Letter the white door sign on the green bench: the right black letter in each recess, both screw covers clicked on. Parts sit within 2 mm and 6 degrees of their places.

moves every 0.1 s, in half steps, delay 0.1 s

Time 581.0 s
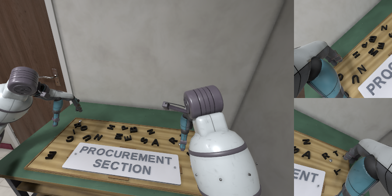C527 R546597360500600500538500593119t521486652i530630654m506630655e559627264 L403602393499600500462500407119t521514652i530370654m506370654e308625372

hold
R500498500 L500498500
R501492498e498500508 L498492499e499492498
R499482498e498496514 L499482498e497482495
R499476498e496490515 L499474498e497476495
R499468498e495480511 L499468496e500470494
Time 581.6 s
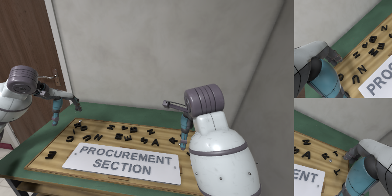C527 R546595360500600500538500593119t521486652i530630654m506630655e559627266 L403600393499600500462500407119t521514652i530370654m506370654e308624372

R499464498e493474508 L499466498e500468494
R498456499e491466508 L501458498e502460494
R499452498501500498500e491460508 L500452500e502456492
R501446498e490456507 L501446498502500501500e506454493
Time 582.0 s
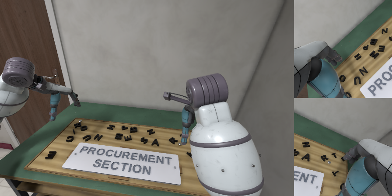C527 R546585359500600500538500593119t521486652i530630654m506630655e557619268 L402591392500600500462500407119t521514652i530370654m506370654e309614370

R500444500e487454509 L501444498e508454494
R500448500e488454507 L500448500e506456493
R500458500e491462502 L499460502e500462494
R500460500e494462500 L499462502e498464493
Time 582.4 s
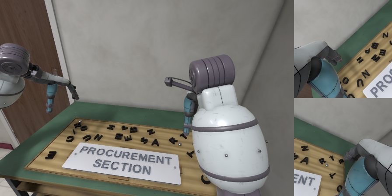C527 R546575359500600500538500593119t521486652i530630654m506630655e555611269 L403581392499600501462501407119t521514652i530370654m506370654e310606369

R499456502e491460502 L500456500e502460494
R500454500e491458502 L501452498e502458494
R500456500e492458500 L501456498e502458494
R500460500e494460498 L500460500e500460494
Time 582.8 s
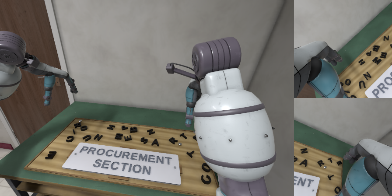C527 R546565359500600500538500593119t521486652i530630654m506630655e552600270 L402570392499600501462501407119t521514652i530370654m506370654e311595367

R500458500e494460500 L499458502e500460494
R500456500e493458502 L499456502e502458494
R500452500e491456502 L500454500e502456494
R499452502e491456502 L500454500e502456494
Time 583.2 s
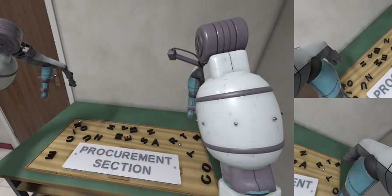C527 R546557359500600500538500593119t521486652i530630654m506630655e551594270 L402562392499600501462501407119t521514652i530370654m506370654e311589366

R499452502e491456504 L500452500e502456494
R501452502e491456504 L500452500e504456495
R502456501e493460502 L501456502e502458494
R500456500e493460502 L501456502e502458494
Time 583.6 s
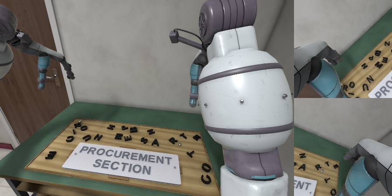C527 R546545359500600500538500593119t521486652i530630654m506630655e549582271 L402551392499600501462501407119t521514652i530370654m506370654e312577365

R500458500e494460500 L500456500e502460494
R500458500e493462502 L500458500e501462496
R500458500e493462504 L500458500e501462496
R499456502e493460502 L500458500e501460496
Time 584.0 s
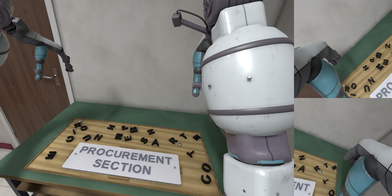C527 R546536359500600500538500593119t521486652i530630654m506630655e547573272 L403542392499600501462501407119t521514652i530370654m506370654e312568364

R500458500e494460500 L500458500e499460496
R500456500e494458500 L500456500e502458494
R501454498e494458500 L500456500e504460495
R500456500502500501500e494458500 L501456498e503460497
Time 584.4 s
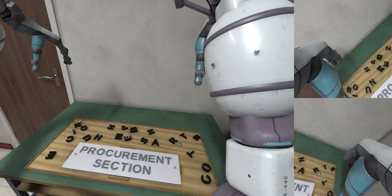C527 R546527359500600500538500593119t521486652i530630654m506630655e546564272 L402533392499600501462501407119t521514652i530370654m506370654e313559363

R498454499e494458500 L501454498e502458494
R500456500e494458500 L500456500e502460494
R500458500e492458500 L498458499e501462496
R500460500e494460500 L498458499e501462496
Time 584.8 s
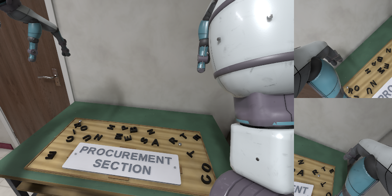C527 R546519359500600501538499593119t521486652i530630654m506630655e545558272 L403524392499600501462501407119t521514652i530370654m506370654e313553362

R500458500e492458500 L500458500e500460494
R500458500e492460500 L500458500e502460494
R500460500e492460500 L500460500e502464494
R500462500e490460497 L502462501e500462494
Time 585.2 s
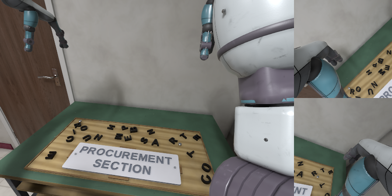C527 R546510359500600501538500593119t521486652i530630654m506630655e543549272 L402516392499600501462501407119t521514652i530370654m506370654e314544361

R501470502e493464496 L501470502e495464490
R501478502e492474498 L501478502e496474493
R501488502498500499500 L501486504e501484496
R501492504 L503492505
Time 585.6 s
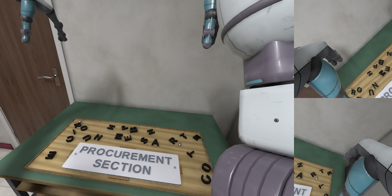C527 R546504359500600500538500593119t521486652i530630654m506630655e542542271 L402509392499600501462501407119t521514652i530370654m506370654e313537359

R503506505 L502506507498500499500
R501496502
L499492498500500500500
R499496498500500500500
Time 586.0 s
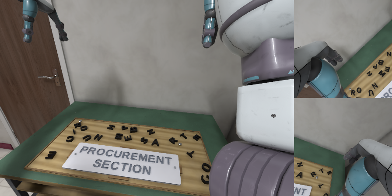C527 R546503360500600500538500593119t521486652i530630654m506630655e541541272 L403509394500600500462500407119t521514652i530370654m506370654e314537359

L499496496
hold
R500498500 B502497503
B505493508
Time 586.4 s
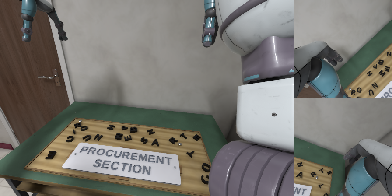C527 R546503360500600500538500593119t521486652i530630654m506630655e541541272 L403509393499600500462500407119t521514652i530370654m506370654e314537359

B509487514
B512482519
B516477524
B519473529
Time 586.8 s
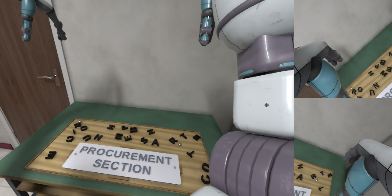C527 R546503367500600500534500594119t521486652i530630654m506630655e544541279 L401508394500600500465500406119t521514652i530370654m506370654e314537358

B521470533
B523467536
B525465538
B526464539
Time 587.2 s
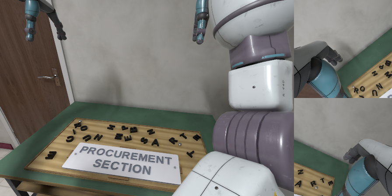C527 R547503384500600500526500597119t521486652i530630654m506630655e553541296 L400509399499600500474500403119t521514652i530370654m506370654e316537354

B526463540
B526463540
B525465539
B524467537
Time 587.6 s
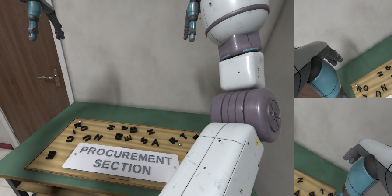C527 R545503407500600500514500599119t521486652i530630654m506630655e561541320 L398508404499600500486500401119t521514652i530370654m506370654e319537349

B522469534
B520472531
B517476526
B514480521
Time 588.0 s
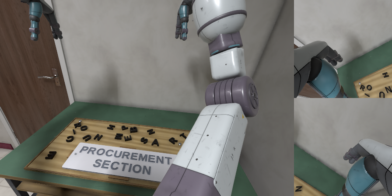C527 R540503426500600499504501600119t521486652i530630654m506630655e565541341 L394509408499600500496500400119t521514652i530370654m506370654e322537345

B510484516
B506490511
B503496505
hold
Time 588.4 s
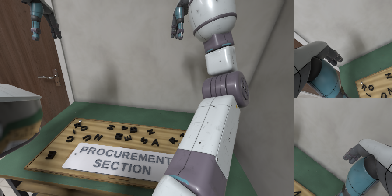C527 R538503435500600499499501600119t521486652i530630654m506630655e567541351 L393509410499600500501500400119t521514652i530370654m506370654e324537343

hold
hold
hold
hold
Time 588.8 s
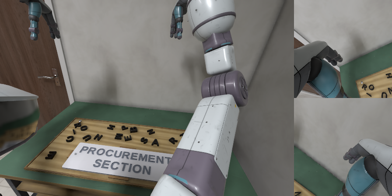C527 R537503435500600500499500600119t521486652i530630654m506630655e567541352 L392508409499600500501500400119t521514652i530370654m506370654e324537343

hold
Li498500500m500515500
Li495500500m500548488
Li493500499m502568459
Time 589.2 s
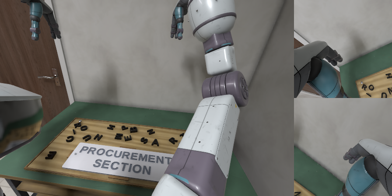C527 R538503435500600500499500600119t521486652i530630654m506630655e567541352 L393508409499600500501500400118t521514652i529370654m506380654e324537343

Li494500499m503555442
Lm503525454
hold
Lm500501494
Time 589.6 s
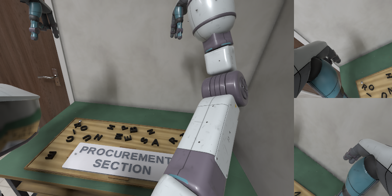C527 R537503435500600500499500600119t521486652i530630654m506630655e567541352 L392508409499600500501500400086t521514652i522371653m509445596e324537343

hold
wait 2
Ri499500500m500492500
Ri496500500m500468494
Ri493500499m501439471
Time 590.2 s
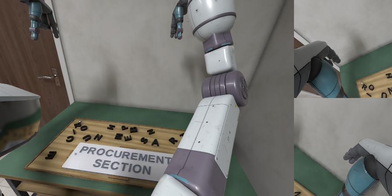C527 R537503435500600500499500600119t521486652i529630654m506625654e567541352 L392508409499600500501500400085t521514652i522371653m508446593e324537343

Ri493500499m502437446
Rm502462453
hold
Rm501497491
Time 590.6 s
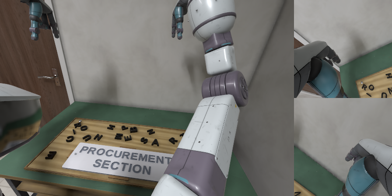C527 R537503435500600500499500600086t521486652i522629653m508556602e567541352 L393508409499600500501500400085t521514652i522371653m508446593e324536343

Rm501499493
hold
Rt500501500i500495501 Lt500499500i500505501
R507510498500498500500t500504501i500489502e514504494 L499510496499504502500t500496501i500511502e486500492
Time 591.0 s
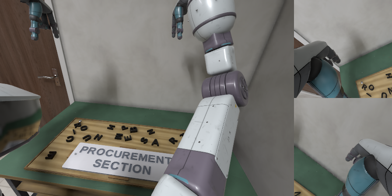C527 R537503435500600500499500600085t521486652i522629653m509555593e567541352 L393508409499600500501500400085t521514652i522371653m508446593e324536343

R520526495498494501500t500507501i500487501e533510480 L498526491499508504500t500493502i500513502e473500478
R544554492494488505500t500509501i500488501e564520460 L497554482498514508500t500491501i500513501e453502461
R564578489492482506500t500510500i500489500e587524438 L498578472499522510500t500489500i500511500e437506444
R579598486490478507500t500510500i500490500e592532429 L499596466499528512500t500489500i500511500e433524443
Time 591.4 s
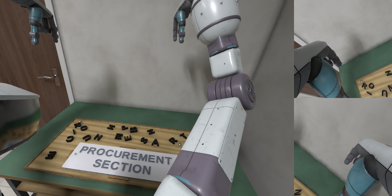C527 R543511434499600497492503600068t522495653i522613655m509554593e578544344 L392517407495600499494499400068t522505654i522387655m508446593e315537336

R582602484487476509500t500511500i500489495e576546439 L499604462497530512500t500490500i500510494e441542460
R581604486487476509500t500511500i501490489 L496608463498532514500t500490500i501511488e451554469
R578608489488476507500t500510498i502490484 L493612467498532514500t500491499i502509484
R578606489486476506500t500510492i502491486 L493610467498532514500t500490493i502509487
